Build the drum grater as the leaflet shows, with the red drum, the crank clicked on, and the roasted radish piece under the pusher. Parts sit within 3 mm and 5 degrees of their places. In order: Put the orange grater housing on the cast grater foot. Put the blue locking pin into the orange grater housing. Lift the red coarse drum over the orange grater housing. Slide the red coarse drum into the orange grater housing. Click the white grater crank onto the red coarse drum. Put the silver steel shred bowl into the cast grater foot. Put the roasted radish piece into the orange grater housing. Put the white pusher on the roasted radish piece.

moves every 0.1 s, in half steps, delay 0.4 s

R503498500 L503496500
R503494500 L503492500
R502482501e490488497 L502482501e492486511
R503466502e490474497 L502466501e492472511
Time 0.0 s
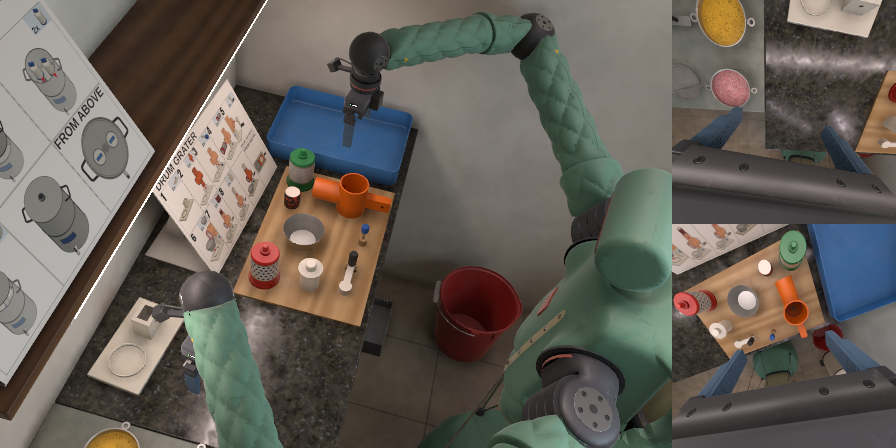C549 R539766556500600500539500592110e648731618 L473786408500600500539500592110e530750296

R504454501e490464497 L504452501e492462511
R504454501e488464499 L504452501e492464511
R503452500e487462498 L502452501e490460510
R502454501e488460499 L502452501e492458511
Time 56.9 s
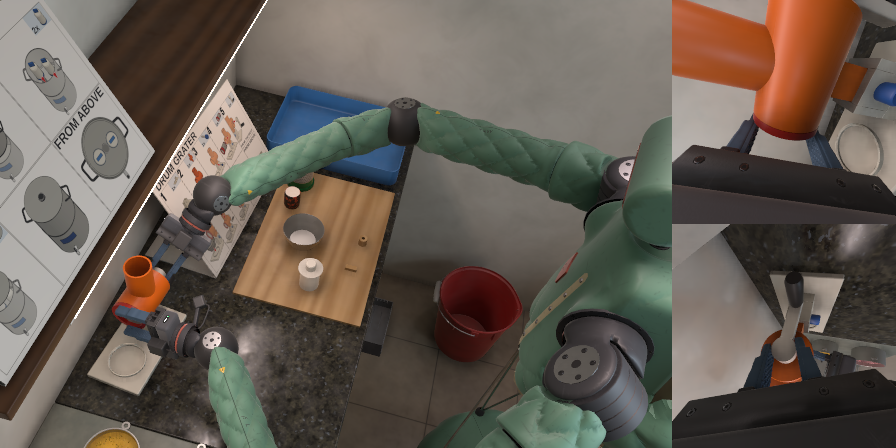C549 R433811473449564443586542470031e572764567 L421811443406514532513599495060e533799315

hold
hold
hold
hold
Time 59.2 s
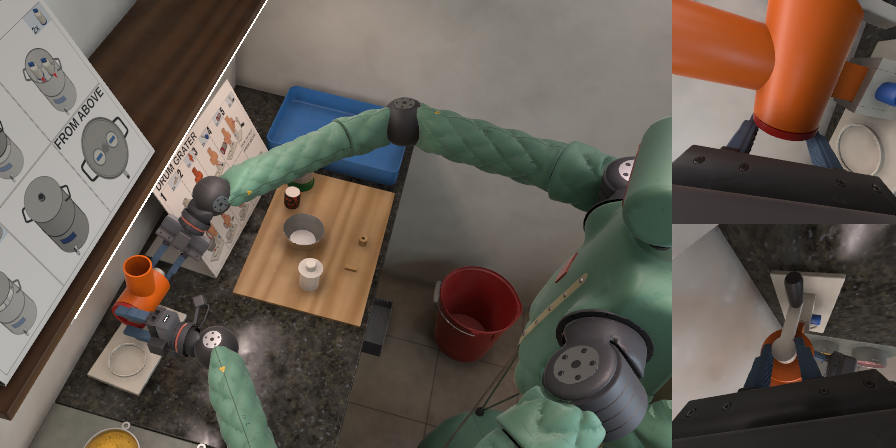C549 R433811473448564443586542470031e572764567 L421810443406514532513599495060e533799315

hold
hold
hold
hold
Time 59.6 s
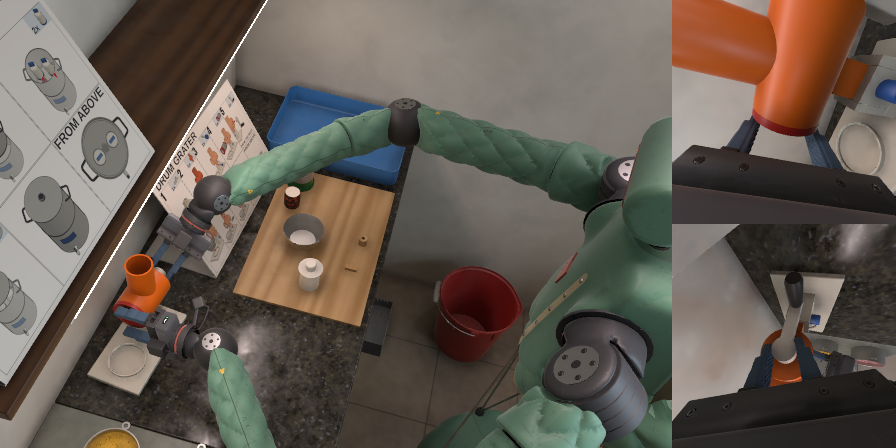C549 R433811474448563442585542470031e572765568 L420811442406514532513599495060e533799314

hold
hold
L503496502
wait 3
R504494508
R504494505
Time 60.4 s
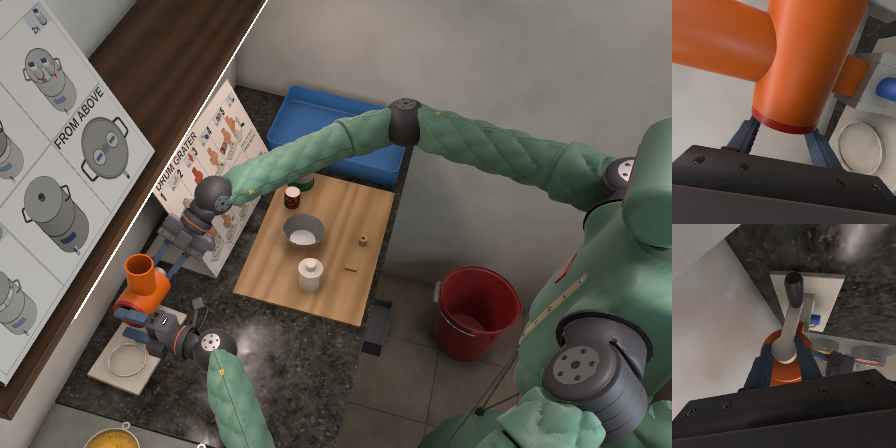C549 R433812474448563442585542469031e573765568 L420811442406514532513599495060e534799314

hold
R503496502
R503496500
R503496500501498498521
hold
R503496500500500500500
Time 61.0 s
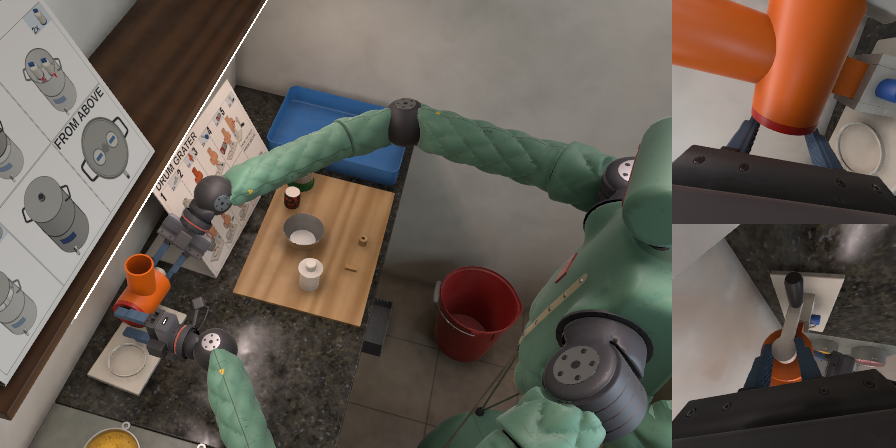C549 R433811474448563442585542469031e573765568 L420811443406514532513599495060e533799314

hold
R504494501 L503494500
R510488507 L510494493
R517480517502500501500 L519492484
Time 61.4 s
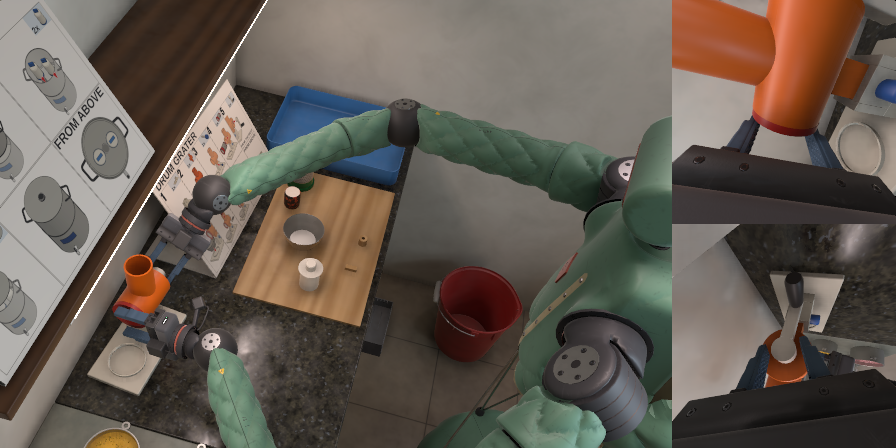C549 R433811474449564442586541470052e572765567 L420811443406514533513599495060e534799314

R532470528503500502500 L535486475496500499500
R550464533508500503500 L551480470492502497478
R571470535517498507500 L570468474486506492500
R586480534525496510500 L585458484479508488500
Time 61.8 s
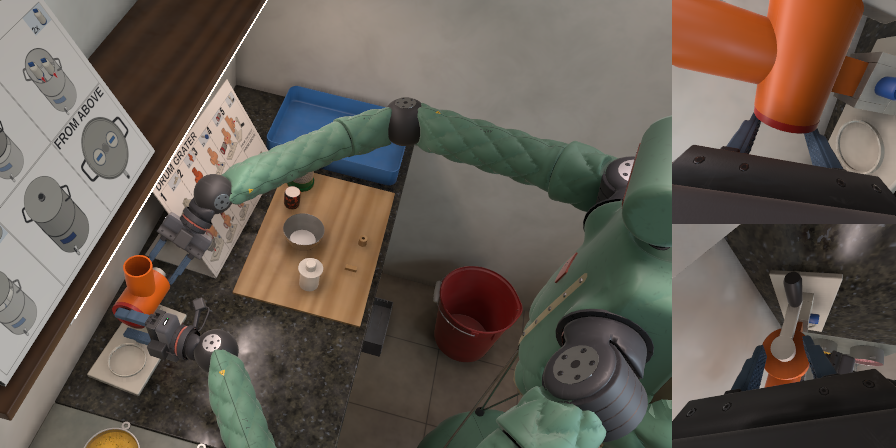C549 R434810474449564442586542470052e573765568 L421810441406514532513599495060e534799313

R592494533531496512500 L592454499473510486500e490434469
R593506534536496511500 L595456511470512484500
R595514538539494511500 L594458520469516481500
R593516541539494508500 L592462529469516481500
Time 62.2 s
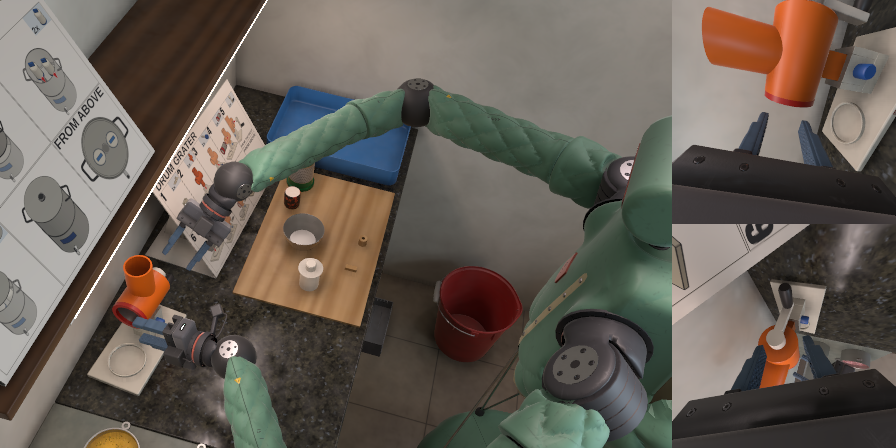C549 R445805481446566448584548475052e579758579 L433806436408520534517598487038e537793304

R588520545537494507500 L589466536469518481500
R584520547537492507500e532476528 L586470544469518481500
R582524551538492505500e534472529 L582474551471520482500
R578522555539492503500 L580482557472520480500
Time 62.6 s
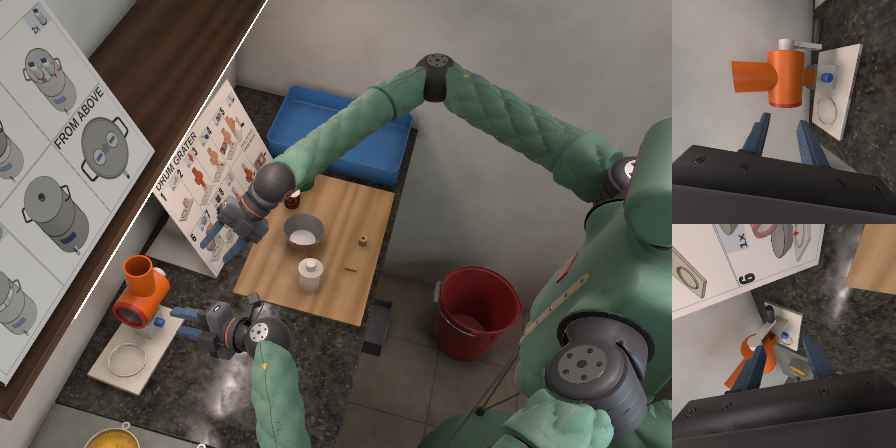C549 R465807489442573464580560491052e589748591 L453798438415538536526590466038e536779298

R578526560539492501500 L578488563472522480500
R573522564539492501500 L573490566474522482500
R572522571540492499500e531478522 L571498572475524480500
R570522574540490496500 L569502576475524480500
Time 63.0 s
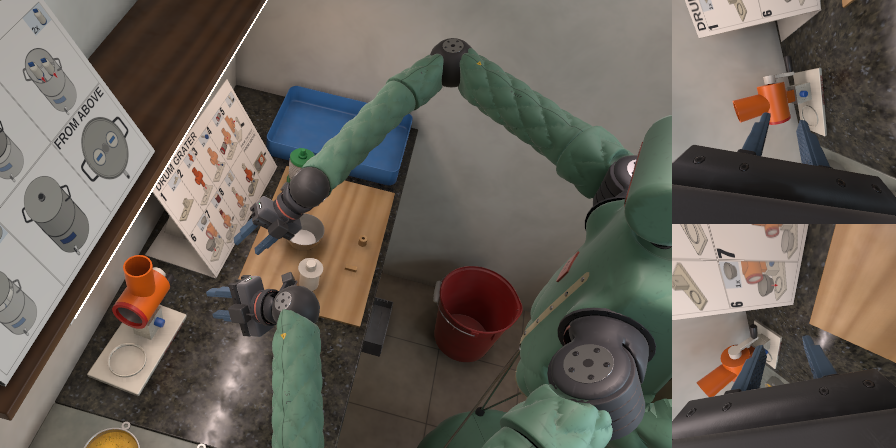C549 R482811500439577482576563513052e599742599 L470793447426557536531577444038e530773302

R565518578538490495500 L562508578477524481500
R563518581538492495500e532476518 L560516582479524481500
R559512583538492495500 L556522584481526479500e461502600
R558508588539492493500 L556526584481526479500
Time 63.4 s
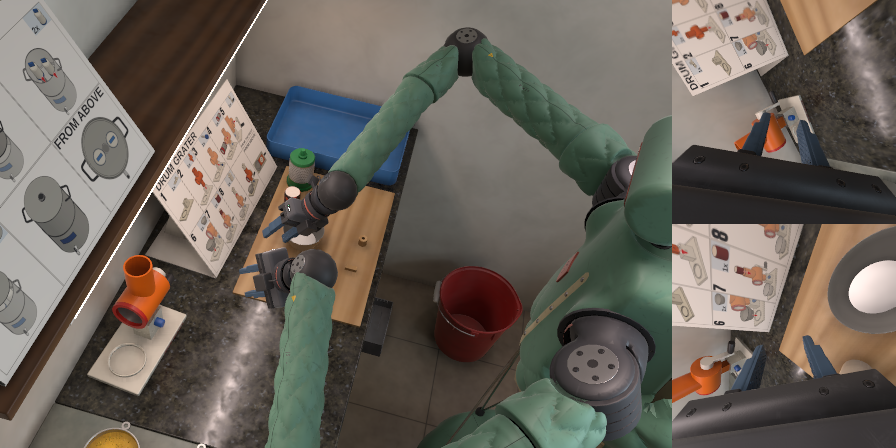C549 R497817514439579501574557535052e607737606 L485792462441573535530560426038e520771316

R554504590539492491500 L550532585482526480500
R553500594537492489500 L546540587482526480500
R549492601538490488500e543466518 L545546588483528478500
R546488598535492488500e538468512 L540548585486526478500
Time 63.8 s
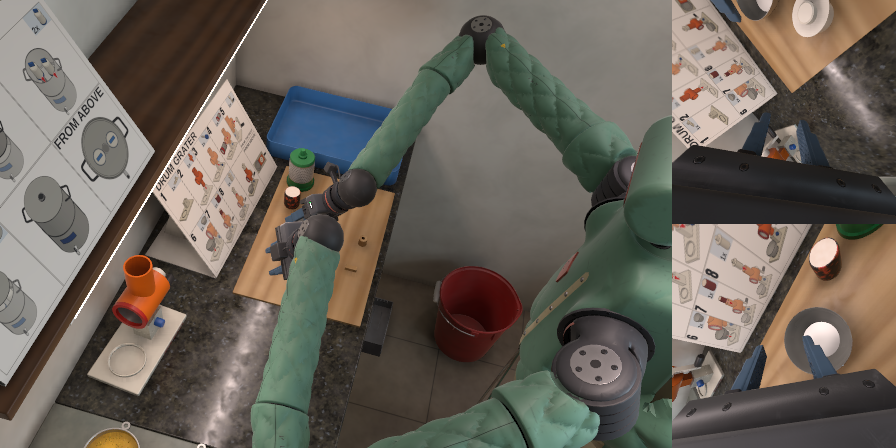C549 R510821531441578518573542554052e616731611 L497797479459586532523543413038e511771336

R539480594533494489500e540468513 L537554580488526479500
R533480582530494489500 L533556575489524480500
R523480561523496492500 L525554565493522483500
R515488538515498493500 L521556554495518487500
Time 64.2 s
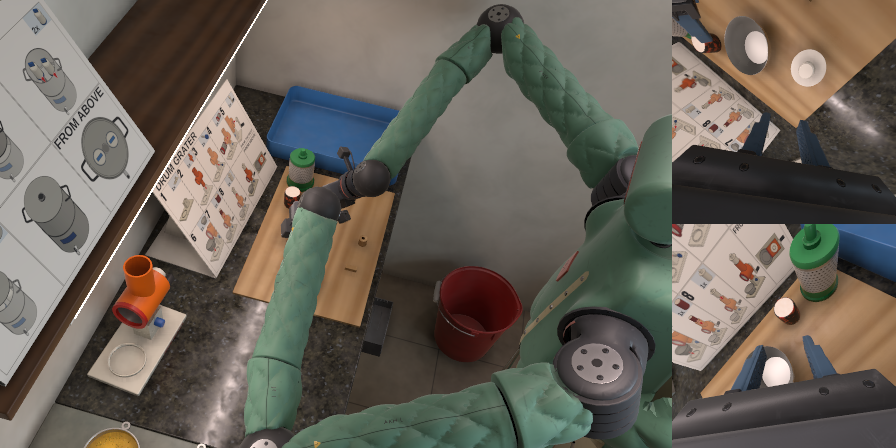C549 R521820555445575537570518569052e629724617 L507807500482595526509528404038e505775362

R506492516 L512550535497510490500
L508544523499506494500
R501496496 L503532510
L502520504
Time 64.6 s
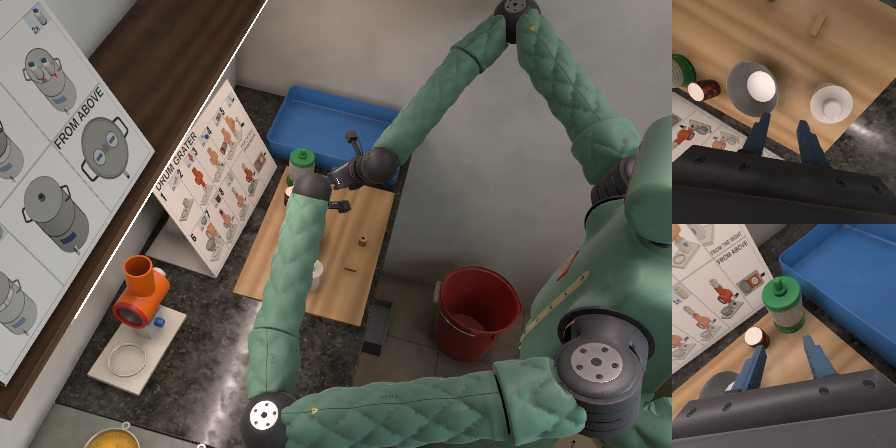C549 R526818568447571547568503573052e636720619 L512818514497598521497521402038e505779375

L502508501
hold
hold
hold
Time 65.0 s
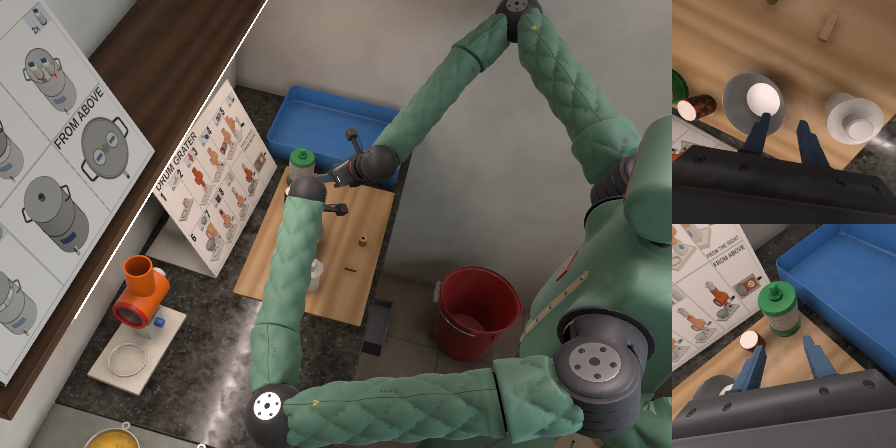C549 R526817569448571548569501573052e637719619 L513827519501598520494520402038e507784382

hold
hold
R500496497 L499498494
R499496494 L499498492
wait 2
R501496498
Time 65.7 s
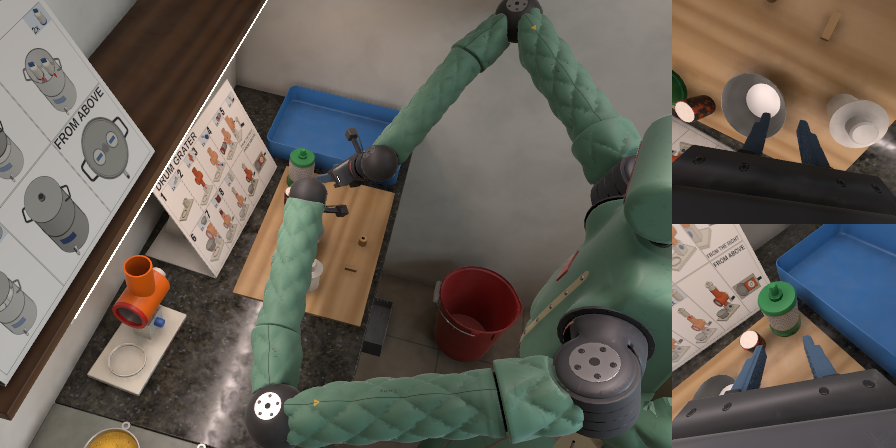C549 R526817569448571548569501573052e637719619 L513828519501598520494520402038e507784382

hold
L501498498
L500502500
L500508503
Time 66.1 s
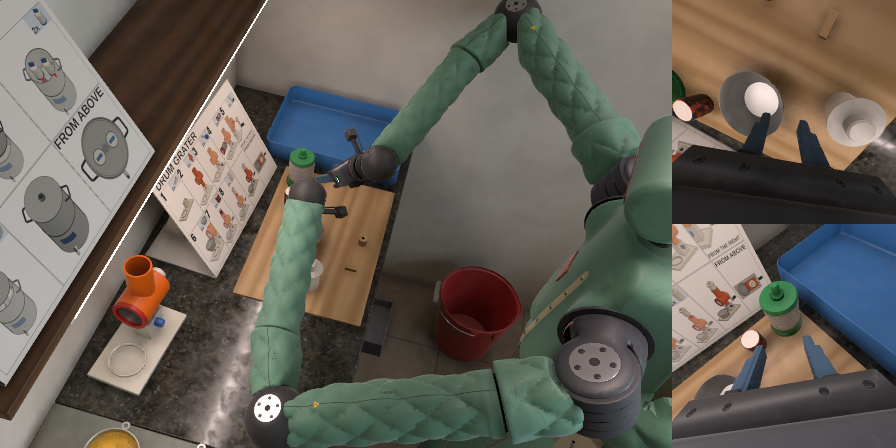C549 R526817569448571548569501573052e637719619 L513828518501598520494520402038e507784381

L500516507501500498500
L501522508
L501522506500498500500
L500518503
L500512500
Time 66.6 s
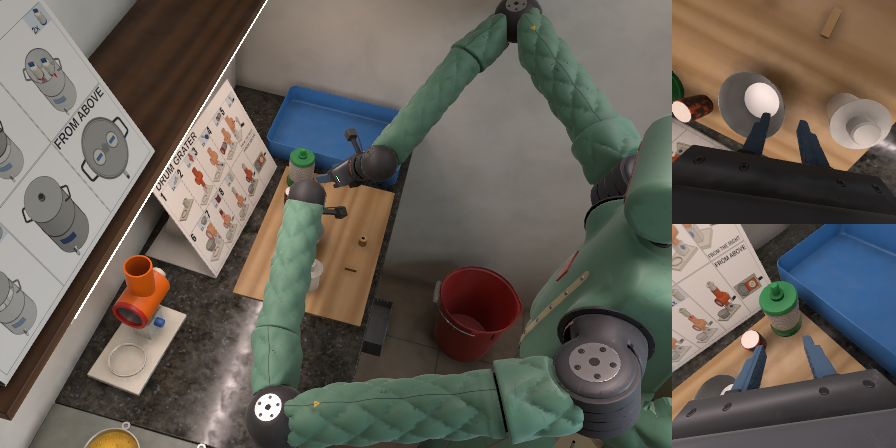C549 R526817569448571548569501573052e637719619 L513830519501598521494521402038e507785382

L501506498
hold
hold
L501496498500500500462
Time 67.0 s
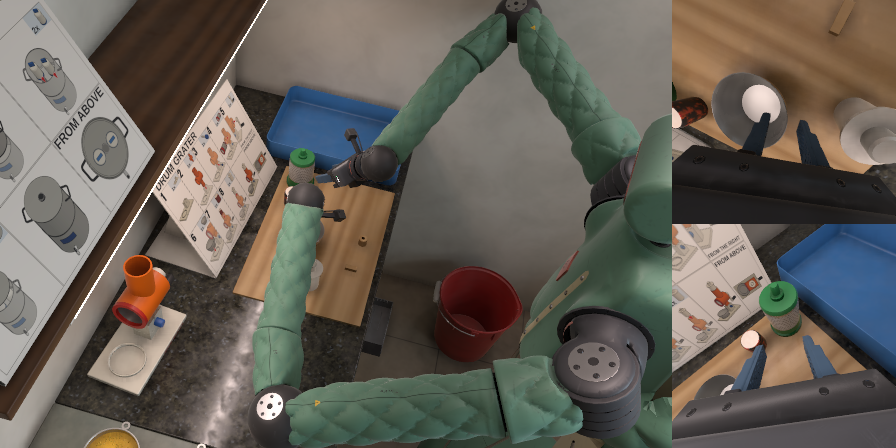C549 R526817569448571548569501573052e637719619 L513835520501598520495521402038e508788383

hold
hold
hold
hold
hold
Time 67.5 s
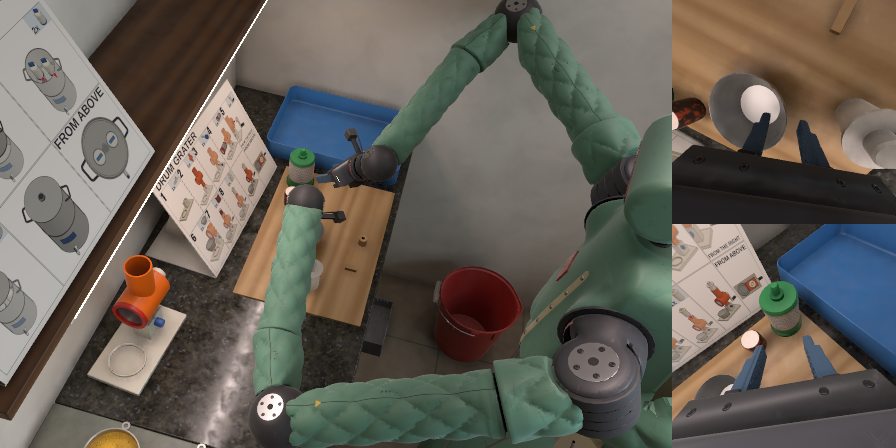C549 R526817569448571548569501573052e637719619 L513836520501598520495521402038e509788383

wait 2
L501488498
R500498497500500500524 L500476497
R493500490 L495460489
R481504479 L489450475502498501500
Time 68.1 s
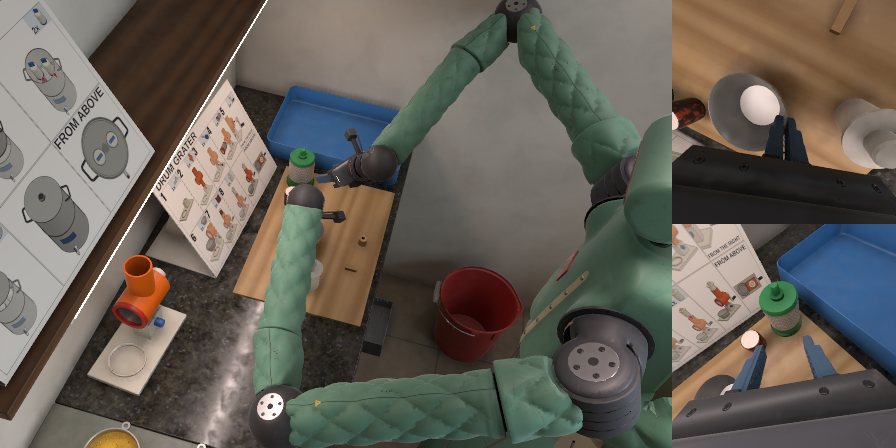C549 R526817569448571548569501573052e637719619 L513836520501598520495520402004e509788383

R462508463503498500500 L476446454502496501500
R449514454e415510464 L463448435502494501500
R444520458e416512463 L455452422502492501500
R449524469 L452454415500492503500
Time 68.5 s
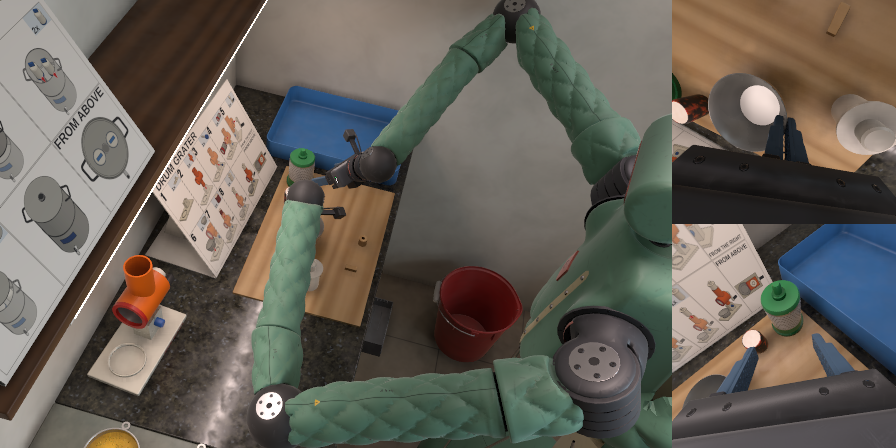C549 R525817568448571548569501573076e636719618 L512830519501598520495520402004e508786383

R458526487 L455452412500492503500e499470421
R472524502 L455454412502492501500e502470421
R483518507 L453456410502492501500
R491512506 L451460409502492501500
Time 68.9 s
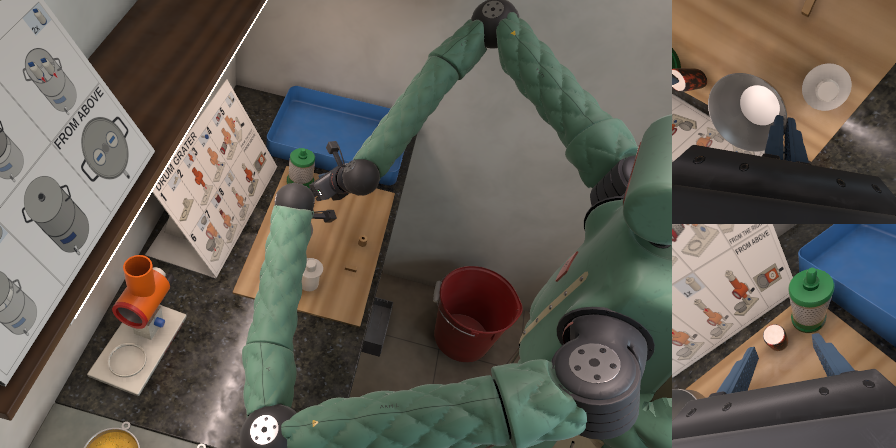C549 R514822560448571548568500573076e622720613 L504820505499598522500522402004e506781370

R495502504 L450460411500492503500
L451464409499494502500
L451464409500494500500
L449464410502494501500
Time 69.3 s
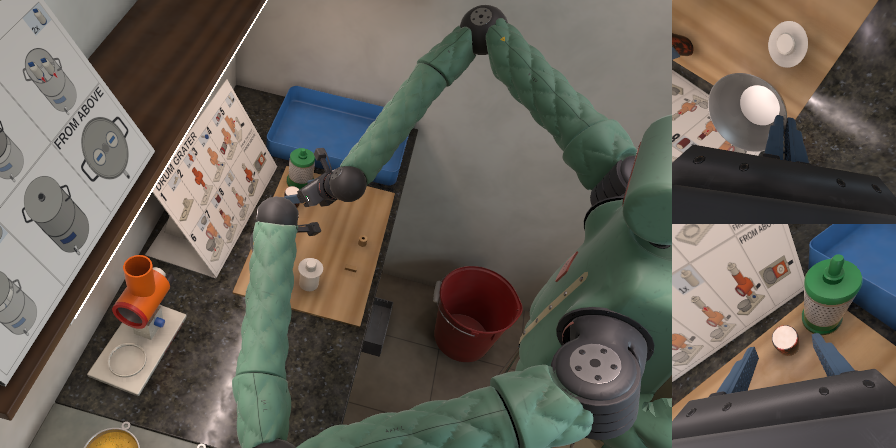C549 R508827560448571548568500573076e615724610 L494811487496597522505523403004e507775352

L449468410502494501500
L446470410500494500500e521476439
R503498500 L448476411500494500500
L445478412499494502500
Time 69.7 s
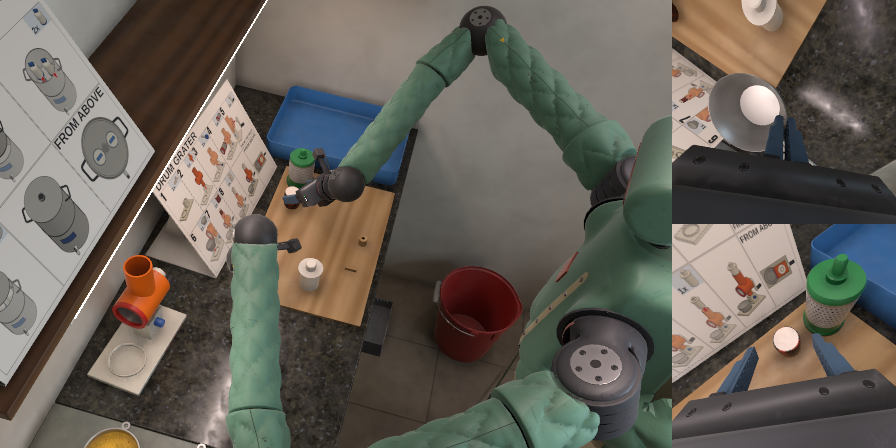C549 R507827560448571548568500573076e615724609 L484804468494597523509523403004e511769335

L442482410500494500500
L440484416500494500500
L439492417500494500500
L435498419500494500500
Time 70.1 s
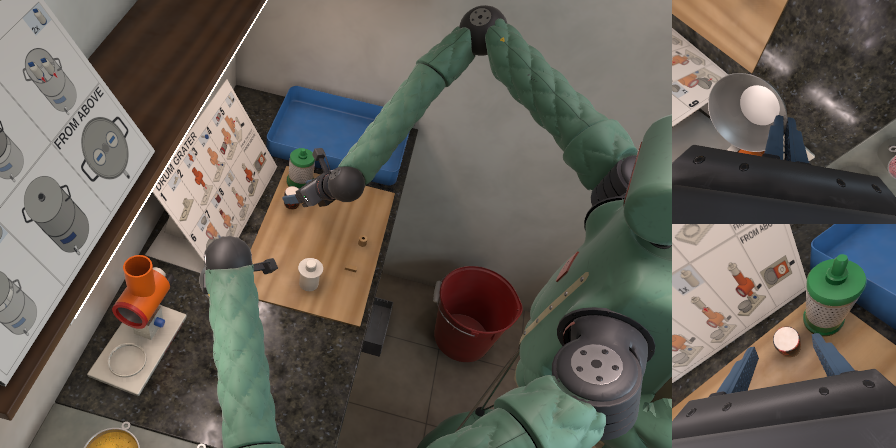C549 R507827560448571548568500573076e615724609 L472799448493597523513523404004e516764320

L431506421500494500500e511494481
L427516426500494500500e505494489
L427528441498496499500
L423538450
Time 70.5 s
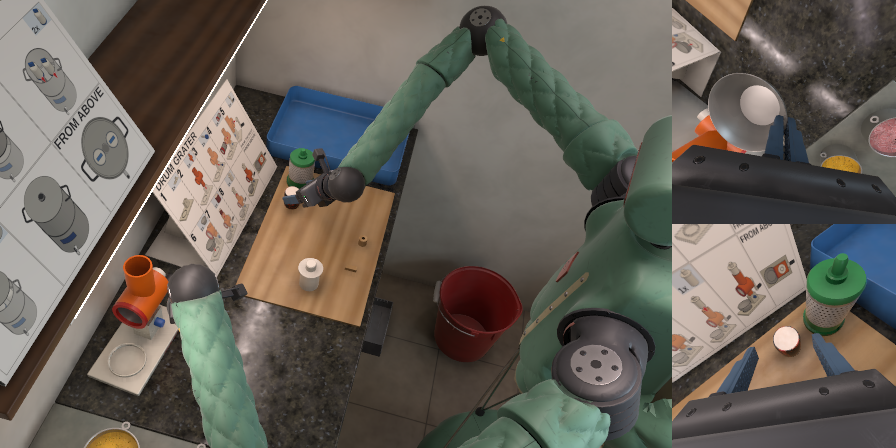C549 R507827560448571548568500573076e615724609 L459797430492597523518524404004e522761308

L424552466498500499500
L426564480
L433572497498502499500
L440574509498502499500
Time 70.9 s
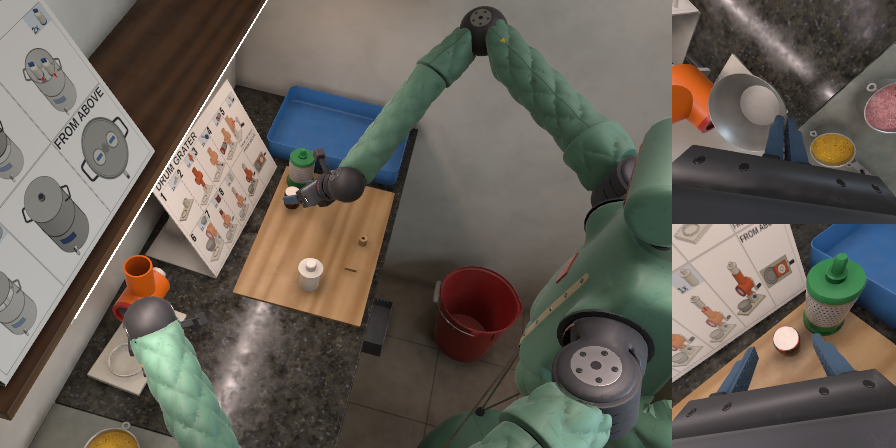C549 R508827560448571548568500573076e615724610 L441803414493597522521523405004e525761304

L453568521498502499500
L466560530
L483544537500502500500
L501528540e480516549
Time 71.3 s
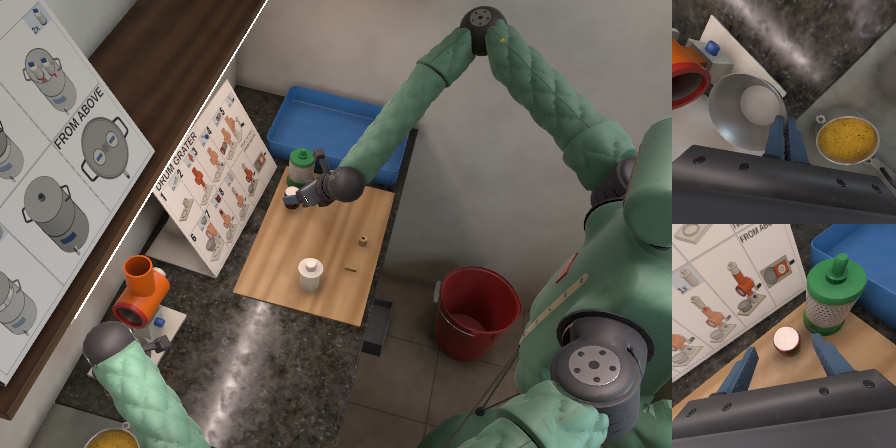C549 R507827560448571548568500573076e615724610 L426819412496598521521522405004e521766312

L510514541
L514508542
L514504532
L511502523
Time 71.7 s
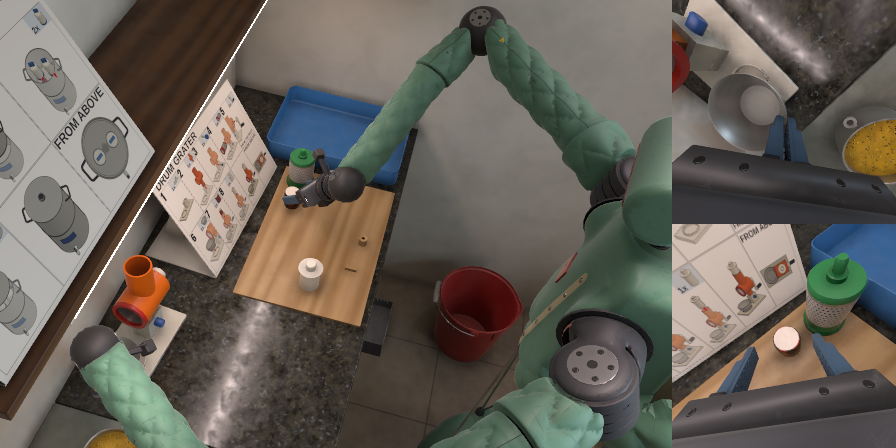C549 R507827560448571548568500573076e615724610 L421829417497598521520521404004e518771320

L505498511
hold
hold
hold
